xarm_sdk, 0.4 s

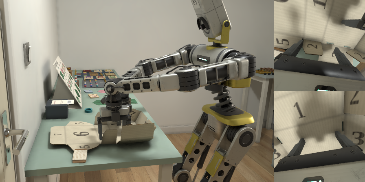R 514 -7 15, 0 0 -100, -1 -100 0, 103. L 579 136 43, -3 0 -100, -100 1 3, 105. Base. Camera 799 1144 497, -29 -93 -25, -96 29 3
right.set_servo_cartesian([514.3, -7.0, 14.9, -180.0, -0.2, -0.8])
right.set_gripper_position(797)
left.set_servo_cartesian([578.6, 136.4, 42.8, 178.3, 0.1, -90.8])
left.set_gripper_position(814)
base.move(0.0, 0.0, 0.0)

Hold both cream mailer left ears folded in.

right.set_servo_cartesian([514.6, -8.0, -1.1, -179.8, -0.2, -1.1])
right.set_gripper_position(800)
left.set_servo_cartesian([551.5, 137.0, 71.6, 175.5, 0.2, -90.3])
left.set_gripper_position(803)
base.move(-0.1, 0.0, 0.0)
